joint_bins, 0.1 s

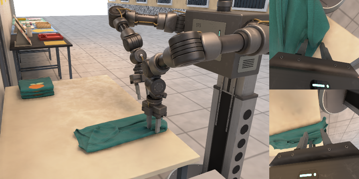R joints 99 35 -124 132 -41 -14 88, 379 -145 95, 1 37 -93, -100 3 0, 42. L joints 90 4 -119 103 -62 -5 22, 435 52 27, 0 0 -100, -25 97 0, 42. Torso joints 751. Base. Camera 938 866 583, -42 -83 -36, -90 44 1

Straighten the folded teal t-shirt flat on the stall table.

128 128 128 128 128 128 128 97 128 127 128 128 127 128 129 4 128 128 128 128
